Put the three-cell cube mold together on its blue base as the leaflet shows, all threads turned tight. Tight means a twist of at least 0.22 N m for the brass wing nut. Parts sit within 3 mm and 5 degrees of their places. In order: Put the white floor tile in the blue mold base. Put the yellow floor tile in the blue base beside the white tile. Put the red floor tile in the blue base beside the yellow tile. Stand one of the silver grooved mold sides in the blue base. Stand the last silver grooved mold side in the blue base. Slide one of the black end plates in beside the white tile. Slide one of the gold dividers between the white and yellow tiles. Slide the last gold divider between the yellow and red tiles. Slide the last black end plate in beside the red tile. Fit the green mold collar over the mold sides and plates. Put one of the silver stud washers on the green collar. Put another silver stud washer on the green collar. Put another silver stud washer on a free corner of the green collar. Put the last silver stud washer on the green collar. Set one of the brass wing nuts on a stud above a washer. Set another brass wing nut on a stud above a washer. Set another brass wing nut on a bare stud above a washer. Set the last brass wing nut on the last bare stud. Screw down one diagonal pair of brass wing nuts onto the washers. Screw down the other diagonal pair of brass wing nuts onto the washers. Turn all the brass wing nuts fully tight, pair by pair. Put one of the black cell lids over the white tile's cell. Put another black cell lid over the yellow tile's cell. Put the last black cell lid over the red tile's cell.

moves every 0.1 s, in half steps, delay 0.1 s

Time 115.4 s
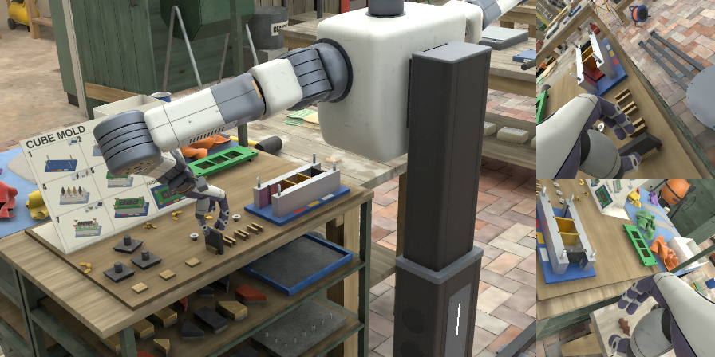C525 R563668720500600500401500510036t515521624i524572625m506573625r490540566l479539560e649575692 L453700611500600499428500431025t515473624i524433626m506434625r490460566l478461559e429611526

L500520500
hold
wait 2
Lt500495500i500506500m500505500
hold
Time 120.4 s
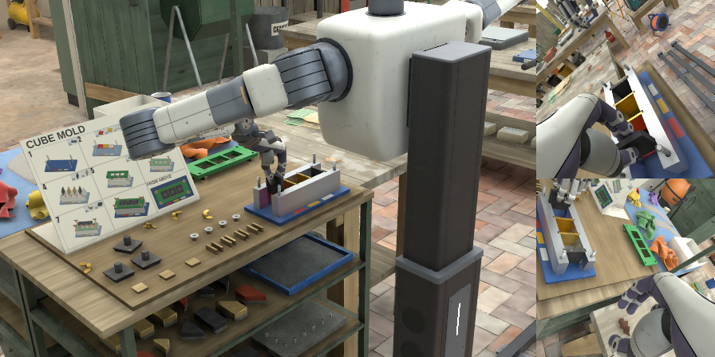C525 R563668720500600500401500510036t515522624i524572625m506573625r490540566l479539560e649575692 L491690660505600504431506428006t515465624i524445626m507444625r490457556l478458551e428625575

L500510500
L500510500
L500510500t502489497i499506498
L500510500
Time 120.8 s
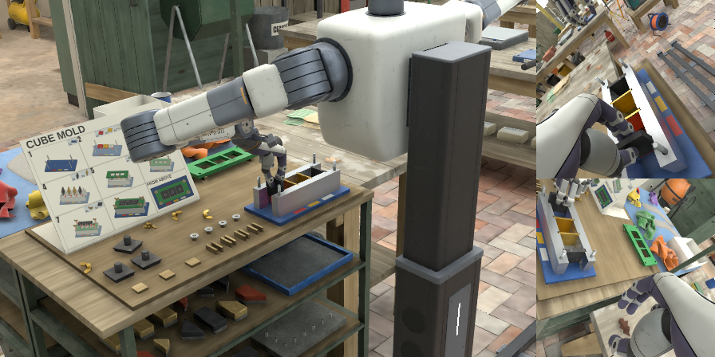C525 R562668721500600500401500510036t515521624i524572625m506573625r490540566l479539560e649575692 L491692660505600504431506428006t515465624i524445626m507444625r490457556l478458551e428626575

L500512500
L500512500
L500512500
L500510500
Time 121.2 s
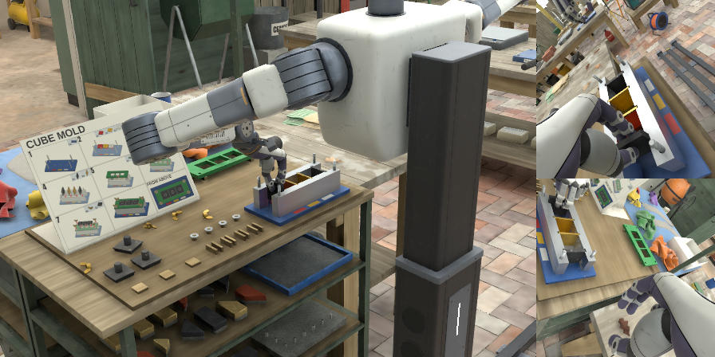C525 R562668720500600500401500510036t515522624i524572625m506573625r490540566l479539560e649575692 L491695660505600504431506428006t515465624i524445626m507444625r490457556l478458551e429627575

L500510500
L502510500
L502510500
L500510500
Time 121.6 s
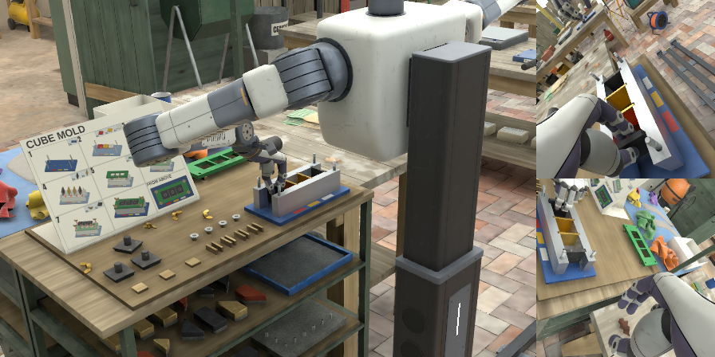C525 R562668720500600500401500510036t515522624i524572625m506573625r490540566l479539560e649575692 L491697660505600504431506428006t515465624i524445626m507444625r490457556l478458551e429628575

L500510500
L500510500
hold
hold
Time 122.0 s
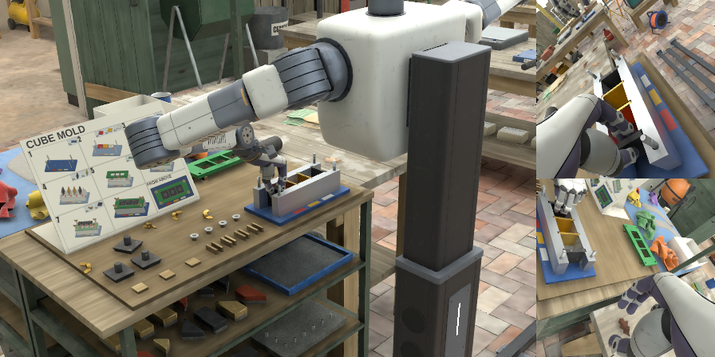C525 R562668720500600500401500510036t515522624i524572625m506573625r490540566l479539560e649575692 L491700660505600504431506428006t515465624i524445626m507444625r490457556l478458551e430629575

L500500500
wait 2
R484498502500502500500t500503500i500499500m500499500 L500502500t501495499i500503499m499502499
R465496504500506500500t500508499i500497500m500497500r500500498l500501498 Lt501500500i500501500m500501500
R447504506500508502500t500503500i500499500m500499500r499500500l500501500 Lt500502500i500498500m500498500
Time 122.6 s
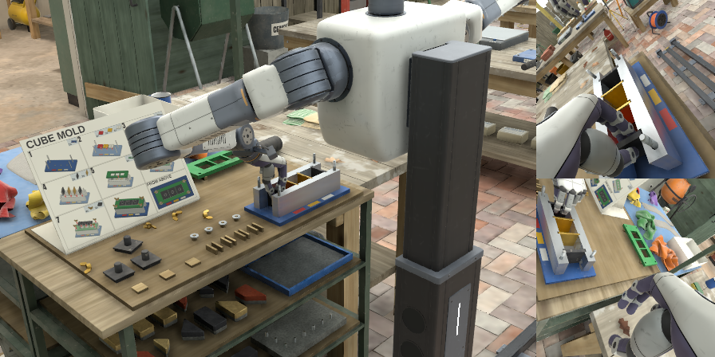C525 R562668720500600500401500511035t515522624i524572625m506573625r490540566l479539560e649576692 L491700660505600504431506428006t515466624i524445626m507444625r490457556l478458551e430629575

R437516507500510502500t499498500r500500501 Lt500504500i500496500m501496500
R432522511500514504500l500500501e504684500 L500500500t500509500i500487500m500489500r500501502l500501501
R426524514502518504500e481704494 L500488500t500507500i499488499m500491500r500503503l500502504e494488503
R410526514502518504500t500499500e444690500 L500470498t500503500i499493499r500502506l500501503
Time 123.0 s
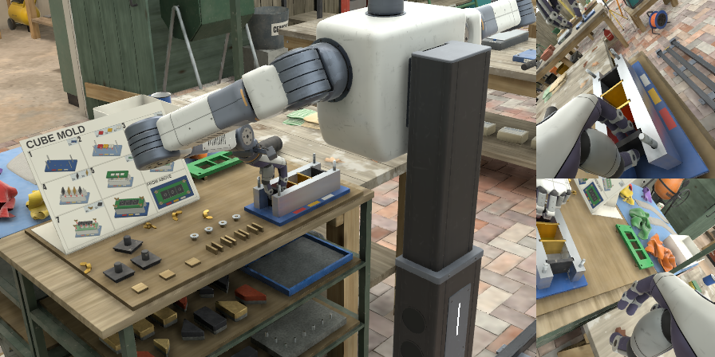C525 R550670722499600499402499518032t515524624i524571625m506572625r490540566l479539560e649599694 L491700660505600504431506428016t515470625i524440626m507439625r490457556l478459551e430630575

R392532514502518502500e413666508 L493452491500498500500t500499500r500501504l501501505
R380536515504520502500 L475430473498490502500i500501500
R374538514504522504500 L455414453498484502500r500500502l501501504
R372538512504524504500 L441410435498478502500r500500502l500500502
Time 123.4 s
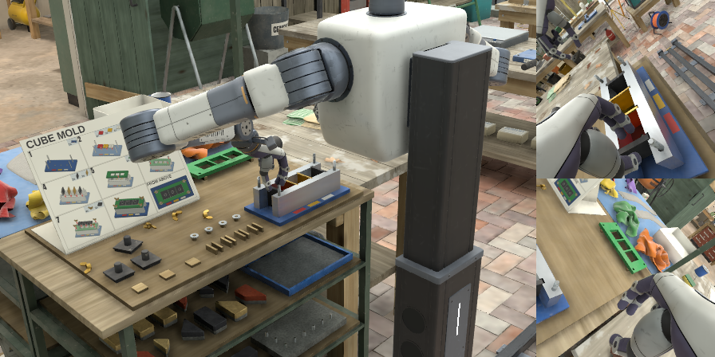C525 R530676725496600500405497531033t515523624i524571625m506572625r490540566l479539560e634633695 L489691658504600504433505426025t515473625i523433625m507433625r490460562l479460557e427624572

R374538512504524504500 L434418422498474502500r500500502l500500502
R374538512504522504500 L431422418498472502500r500500502
R374542514504522504500 L428422420496472502500r500500502
R373542516504522504500 L428422420496474502500
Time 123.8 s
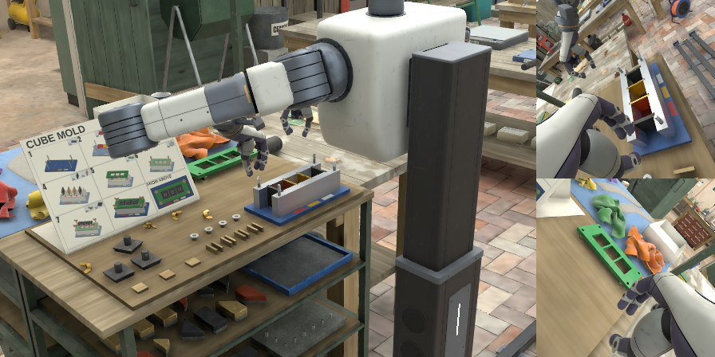C525 R504684728494600502411493546033t515523624i524571625m506572625r490540566l479539560e608650695 L476674643502600503447504415025t515473625i523434626m507433625r490460564l479461559e423613551

R373542516506524505500 L428420422496472502500
R375542516506524505500 L430424422496472502500
R378540515506522503500 L439434429496476502500
R378542515506522503500 L454456447498482502500
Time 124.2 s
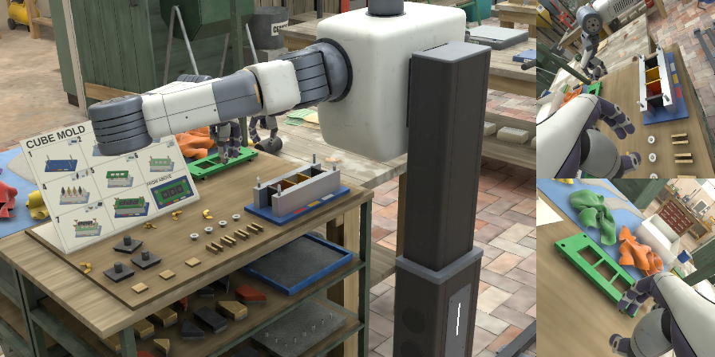C525 R479691732492600505420490559033t515523624i524571625m506572625r490540566l479539560e582657691 L462658627500600501464501407025t515473625i523434626m507433625r490460566l479461560e427602527

R388538514506520505500 L470482466498490500500
R412532512504516504500 L485496486498496500500
R442522512504512502500 L494500497
R473514507
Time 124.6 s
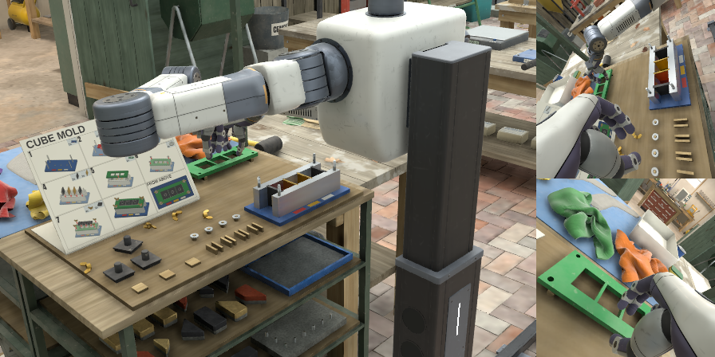C525 R457698734491599508429487569033t515523624i524571625m506572625r490540566l479539560e557654685 L455652619500600500472500404025t515473625i523434626m507433625r490460566l479461560e432598516

hold
hold
hold
hold
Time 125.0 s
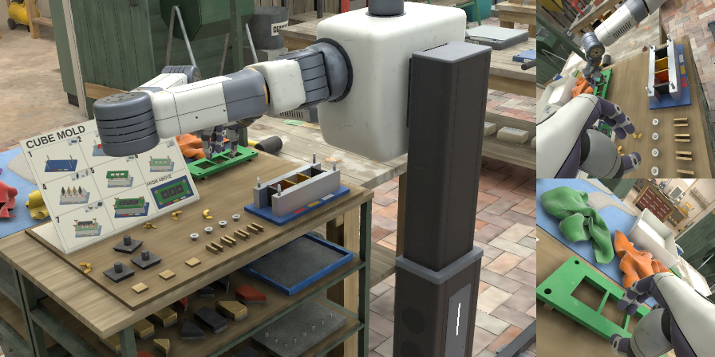C525 R453700735490599510431486571033t515523624i524571625m506572625r490540566l479539560e553653684 L455652619500600500472500404025t515473625i523434626m507433625r490460566l479461560e432598516

hold
R498520500
R498538502500502500500
R498550500
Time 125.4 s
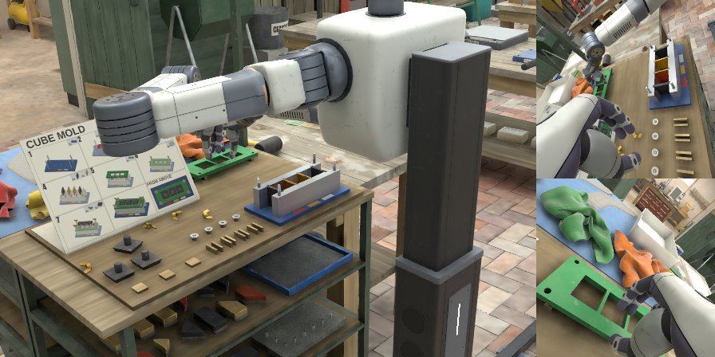C525 R453701735490599510431486571033t515523624i524571625m506572625r490540566l479539560e553653684 L455652619500600500472500404025t515473625i523434626m507433625r490460566l479461560e432598517

R500544502
R500530500
hold
hold
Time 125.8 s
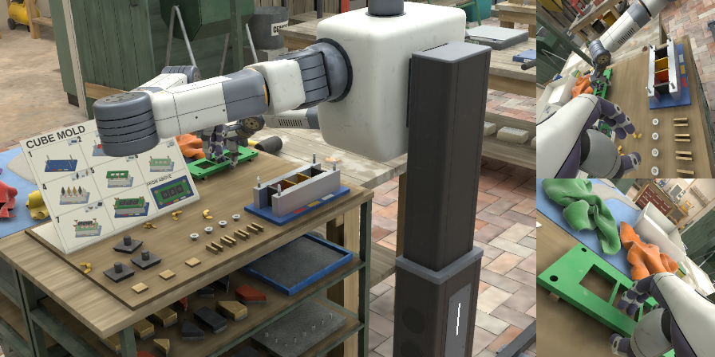C525 R453709735491599510432486572033t515523624i524571625m506572625r490540566l479539560e551653682 L455653619500600500472500404025t515473625i523434626m507433625r490460566l479461560e432598517

hold
R500500500t500504500i500496500m500496500
hold
Rt500504500i500496500m500496500
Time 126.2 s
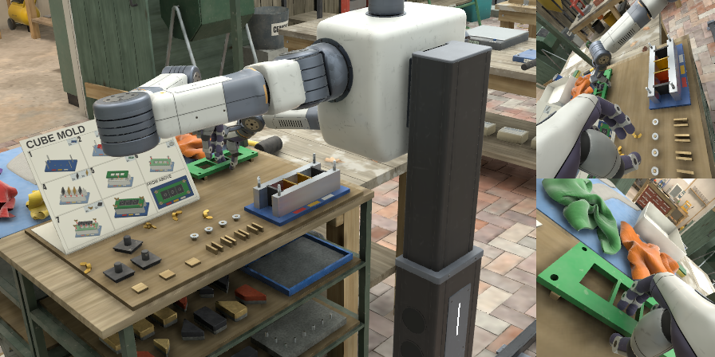C525 R453709735491599510432486572030t515525624i524569625m506570625r490540566l479539560e551653682 L455652619500600500472500404025t515473625i523434626m507433625r490460566l479461560e432598517

Rt500504500i500496500m500495500
Ri500496500
Rt500503500i500496500m500495500
Rt500499500i499500500m501500500
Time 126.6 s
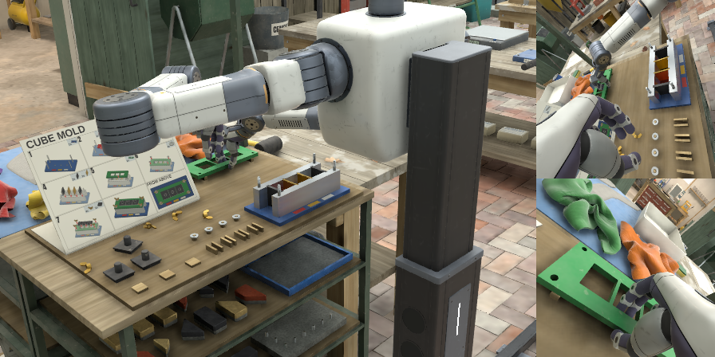C525 R453709735490599510432486572021t515528624i524564625m506565625r490540566l479539560e551653682 L455652619500600500472500404025t515473625i523434626m507433625r490460566l479461560e432598517

Rt501511497i499495499m500495498r500500498l500500499
Rt502523492i498490496m499490495r500500497l500500497
Rt503530488i498486495m499486494r500500497l501500497
Rt503528489r500500497
Rt503528489i499486495r500500497l501501498
Rm499486494r500500497l501500498
